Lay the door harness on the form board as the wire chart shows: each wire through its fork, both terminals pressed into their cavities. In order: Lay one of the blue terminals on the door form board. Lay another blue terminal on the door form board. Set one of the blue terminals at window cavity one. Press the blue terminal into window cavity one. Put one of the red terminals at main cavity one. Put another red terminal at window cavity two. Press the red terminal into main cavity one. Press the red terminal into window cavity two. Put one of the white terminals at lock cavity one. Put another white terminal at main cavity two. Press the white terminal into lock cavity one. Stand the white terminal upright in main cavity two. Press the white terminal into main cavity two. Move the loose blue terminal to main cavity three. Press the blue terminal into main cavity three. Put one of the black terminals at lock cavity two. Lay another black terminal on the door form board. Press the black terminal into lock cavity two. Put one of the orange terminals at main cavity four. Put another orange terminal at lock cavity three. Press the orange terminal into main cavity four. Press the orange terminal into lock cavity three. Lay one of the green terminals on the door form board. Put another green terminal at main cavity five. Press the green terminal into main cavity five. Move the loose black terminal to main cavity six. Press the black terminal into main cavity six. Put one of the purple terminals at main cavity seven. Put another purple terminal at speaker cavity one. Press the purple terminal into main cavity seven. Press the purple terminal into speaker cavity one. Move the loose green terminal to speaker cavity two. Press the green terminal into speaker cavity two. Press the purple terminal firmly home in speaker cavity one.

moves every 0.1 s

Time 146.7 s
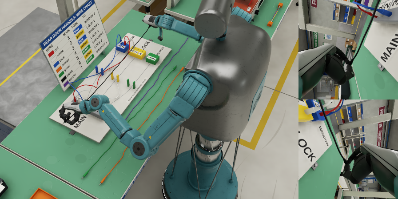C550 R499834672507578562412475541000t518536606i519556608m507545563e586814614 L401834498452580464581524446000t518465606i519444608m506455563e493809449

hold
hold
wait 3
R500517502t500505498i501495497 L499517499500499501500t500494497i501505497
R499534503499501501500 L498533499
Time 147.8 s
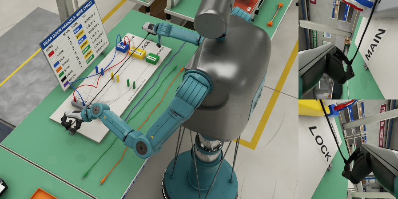C550 R497849674506580560413475542000t518536606i519556608m507545563e584815611 L402849497454581463583525450000t518464606i519444608m506455563e498813452

R502500498499500501500t501512493i503489493 L541502481501489497500t501487493i502512493
R500498496498500502500t501511494i502489494 L537501484502490497500t501486492i502513492
R498497494495500503500t500507496i501493496 L530501491503492496500
R496495491493500504500t500506497i501494497 L523501496503494495500t502487493i499513492
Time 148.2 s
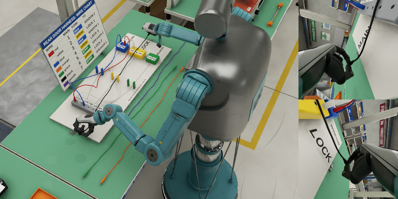C550 R497849672504582557414474543000t518536606i519556608m507545563e585816611 L418850491463584461590522462000t516462605i522445608m506455563e508817447

R496492490491500506500 L515502501504496495500t503487493i500514491
R494490488489500508500 L508503505505498495500t503491496i500511493e500500500
R494490488488500509500 L504503507505499495500t503495498i501507496
R494490487487500510500 L502503507505500495500
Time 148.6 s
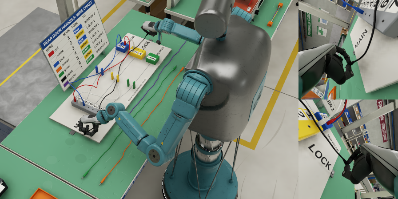C550 R495846667495590544416472547000t518536606i519556608m507545563e586816611 L423851492470589465593518467000t516463605i523445608m506455563e509818447

R495491488486500512500 L502503506504500495500
R495492490486501513500 L502503505504500495500
R496493491487501513500 L501503504504500496500
R496494490487501513500 L501504504503500496500
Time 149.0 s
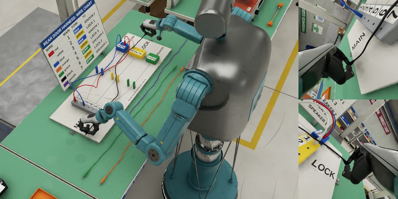C550 R492842662479594525422468554000t518536606i519556608m507545563e588817610 L424853495477593471594513468000t517464606i519445608m506455563e508818448

R496496490487502513500 L501504504503500497500
R496497490487502513500 L501503504503500497500
R495498489487502513500 L501503503502500497500
R495499488487503513500 L501503503502500498500
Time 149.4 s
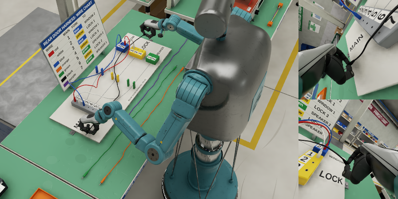C550 R490841656462592508430466563000t518536606i519556608m507545563e590818607 L424854496481595474594510468000t517464606i519445608m506455563e508818450

R495501487486503512500 L501503503502500498500
R494502487486503512500 L501503502502500498500
R493503487486503512500 L500502502501500498500
R493504486486504512500 L500502502501500498500
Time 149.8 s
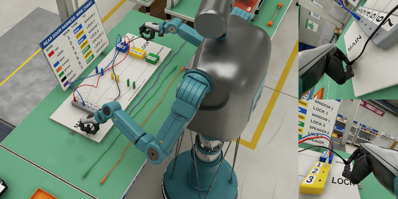C550 R487841650446584492439468573000t518536606i519556608m507545563e590820602 L425856497484596476595508469000t517464606i519445608m506455563e507818450

R493504486486504511500 L501502502501500498500
R493504487486503511500 L501503502
R493505488486503511500 L500502502501501499500
R493505488485503511500 L500502502
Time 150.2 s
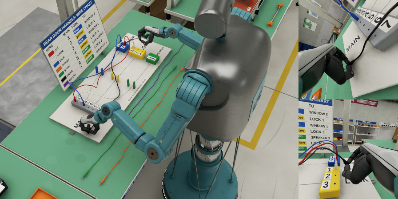C550 R483842644433571479448475582000t518536606i519556608m507545563e590822597 L425857498486596478595507468000t517464606i519445608m506455563e507818451

R494505489485502510500 L500501501500500499500
R494505490485501510500 L501502501
R494505491484501510500 L501502501
R494505491484500509500 L501502501
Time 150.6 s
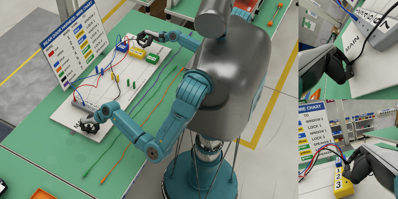C550 R480844639423554466453487587000t518536606i519556608m507545563e590823595 L425857499486597478595506468000t517464606i519445608m506455563e507818451

R494505491484500509500 L500502501500500499500
R495505492485500508500
R497503496491500505500
R499501498497500502500
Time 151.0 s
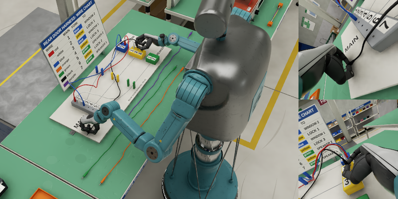C550 R478845636418538457453500588000t518536606i519556608m507545563e590822596 L425858499487597478595505468000t517464606i519445608m506455563e507818452

hold
R500500500
hold
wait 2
L501500501
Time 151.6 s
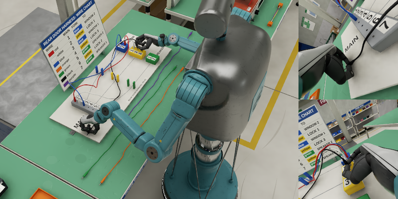C550 R478845636418538457453500588000t518536606i519556608m507545563e590822596 L425858499487597478595505468000t517464606i519445608m506455563e507818452

hold
hold
hold
R500501501
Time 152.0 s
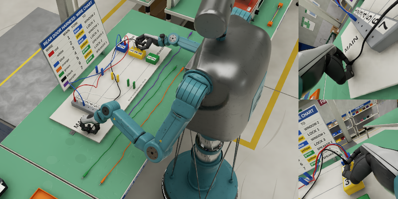C550 R478845636418538457453500588000t518536606i519556608m507545563e590822596 L425858499487597478595505468000t517464606i519445608m506455563e507818452

R501502502
R501503501
R500505500500500501500
R501505499498500505500
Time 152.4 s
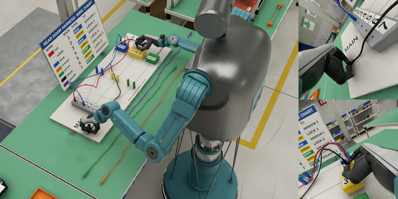C550 R478846636418537457453499588000t518536606i519556608m507545563e590822597 L425858499487597478595505468000t517464606i519445608m506455563e507818452

R502503501497500508500e505498508
R502503501497500506500
Rt500507497i501493496
Rt500509496i502492495
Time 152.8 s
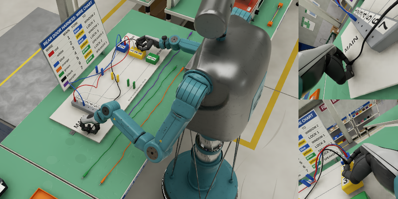C550 R479847636415529456453499588000t518536606i519556608m507545563e591822599 L425858499487597478595505468000t517464606i519445608m506455563e507818452

Rt500510495i502490494
Rt500512494i502489493
Rt501513493i503488492
R500501500t501514492
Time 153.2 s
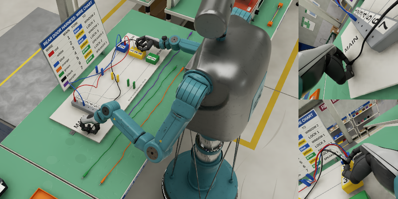C550 R479847636415529456453499588000t518536606i519555608m507545563e591822599 L425858499487597478595505468000t517464606i519445608m506455563e507818452

hold
hold
hold
hold
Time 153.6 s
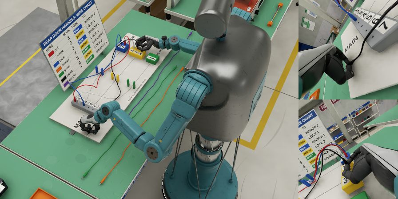C550 R478847636415529456453499588000t518536606i519555608m507545563e591822599 L425858499487597478595505468000t517464606i519445608m506455563e507818452

R502503500t502518489i504484489
R503505500t502519488i504483488
R502506500t502520487i504482487
R502506500t501516491i503485491
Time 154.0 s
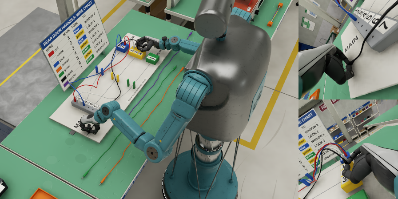C550 R479848636415529455453499588000t518537606i519555608m507545563e590822598 L425858499487597478595505468000t517464606i519445608m506455563e507818452

R501502500t500505497i501495497
R501501500t500499500i499500500
R500499500t500498500i500501500
R500497500t500498500i500502500
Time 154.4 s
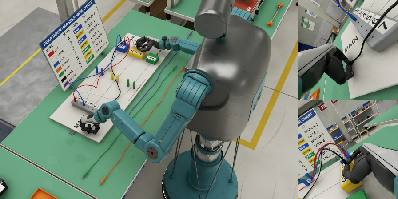C550 R479848636415530456453499588001t519535607i519557608m507545563e591822598 L425858499487597478595505468000t517464606i519445608m506455563e507818452

R499491499501500498500t500497500i500503500
R498486499502500495500t500496501i499504499
R498488500t500498500m500500501e505497508
Rm500499505e502498504
